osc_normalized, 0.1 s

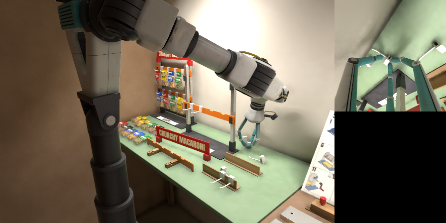R 647 -138 25, 5 22 -97, -99 -12 -8, 22, tips 0 -31 200, 9 5 201, -9 5 200. Base. Camera -286 -738 572, 58 75 -32, 78 -63 -6

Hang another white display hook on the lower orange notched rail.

[0.000, 0.000, 0.000, 0.000, 0.000, 0.000, 0.81, 0.000, 0.000, 0.000, 0.000, 0.000, 0.000, 0.000, 0.000, 0.000, 0.000, 0.000, 0.000]
